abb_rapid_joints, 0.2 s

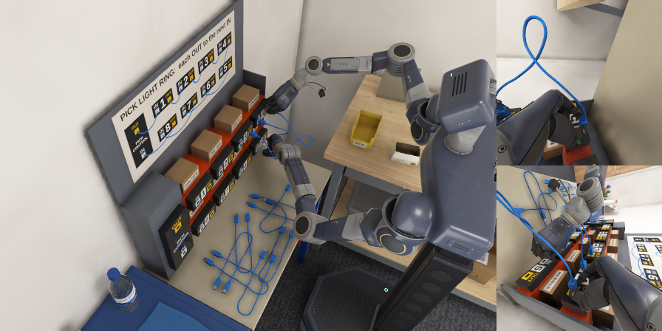R joints 51 99 -105 69 -33 43 60, 645 -242 276, 68 2 -73, -11 99 -8, 1, tips 21 36 124, 16 60 126, 7 45 63, -10 43 55, -22 42 51. L joints -11 50 -53 53 32 -34 -52, 618 -171 107, 71 0 -71, 0 100 0, 3, tips 14 -34 124, 16 -59 126, 7 -45 63, -10 -43 55, -22 -42 50. Torso joints 653. Base. Camera 193 839 1280, 30 -58 -76, -89 -46 1
T_ROB_R: MoveAbsJ [51.2,99.0,-105.0,69.0,-33.5,43.4,60.1], vmax, fine, tool0;
T_ROB_R: g_MoveTo 1.1;
T_ROB_R: Set_thumb [20.6,36.1,123.7];
T_ROB_R: Set_index [16.1,59.6,125.5];
T_ROB_R: Set_middle [6.7,44.8,62.7];
T_ROB_R: Set_ring [-9.8,43.2,55.3];
T_ROB_R: Set_little [-22.3,42.2,50.8];
T_ROB_L: MoveAbsJ [-11.2,50.3,-52.7,52.9,31.9,-33.7,-51.8], vmax, fine, tool0;
T_ROB_L: g_MoveTo 3.0;
T_ROB_L: Set_thumb [14.4,-34.1,124.3];
T_ROB_L: Set_index [15.8,-59.3,126.1];
T_ROB_L: Set_middle [6.8,-44.9,62.7];
T_ROB_L: Set_ring [-10.2,-43.4,55.3];
T_ROB_L: Set_little [-22.1,-42.1,50.3];
Set_torso [652.6];
Set_base [0.0,0.0,0.0];

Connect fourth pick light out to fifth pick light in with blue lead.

T_ROB_R: MoveAbsJ [51.5,98.1,-104.9,69.0,-33.2,41.2,60.8], vmax, fine, tool0;
T_ROB_R: g_MoveTo 0.0;
T_ROB_R: Set_thumb [19.5,67.4,108.6];
T_ROB_R: Set_index [22.7,25.3,107.4];
T_ROB_R: Set_middle [6.7,44.8,62.8];
T_ROB_R: Set_ring [-10.2,43.4,55.2];
T_ROB_R: Set_little [-22.0,42.2,51.0];
T_ROB_L: MoveAbsJ [-11.3,50.5,-52.7,52.2,32.5,-33.5,-52.2], vmax, fine, tool0;
T_ROB_L: g_MoveTo 0.0;
T_ROB_L: Set_thumb [16.6,-52.0,118.4];
T_ROB_L: Set_index [18.9,-40.2,118.8];
T_ROB_L: Set_middle [6.8,-44.9,62.9];
T_ROB_L: Set_ring [-10.3,-43.7,55.2];
T_ROB_L: Set_little [-21.6,-41.6,50.3];
Set_base [0.2,0.0,0.0];
